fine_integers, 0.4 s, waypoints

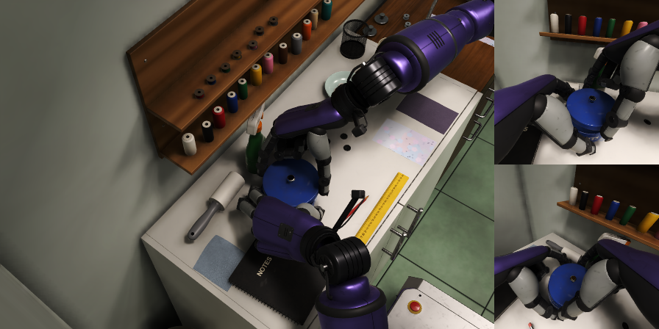R 709 38 893, -14 35 -92, 96 27 -4, 101, tips 27 -5 219, 26 165 221, 11 79 110, -17 75 98, -39 73 89. L 693 81 829, 29 -57 -76, -92 -39 -6, 141, tips 27 3 219, 42 -169 219, 12 -160 219, -17 -72 100, -39 -72 90. Camera 327 641 2015, 37 -42 -83, -78 -62 -4
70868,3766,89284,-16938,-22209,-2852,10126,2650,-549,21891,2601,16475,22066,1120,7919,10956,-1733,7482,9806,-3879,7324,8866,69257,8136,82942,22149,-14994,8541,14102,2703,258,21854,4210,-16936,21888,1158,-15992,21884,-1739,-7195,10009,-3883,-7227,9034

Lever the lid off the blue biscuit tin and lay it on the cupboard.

70111,868,89884,-16661,-22163,-3673,8513,2734,2644,22176,2785,13434,22273,1125,7867,10983,-1751,7481,9833,-3791,7293,8879,69283,8197,82930,22162,-15036,8580,14129,2650,293,21850,4219,-16847,21886,1152,-15971,21890,-1639,-7195,10009,-3806,-7269,8971
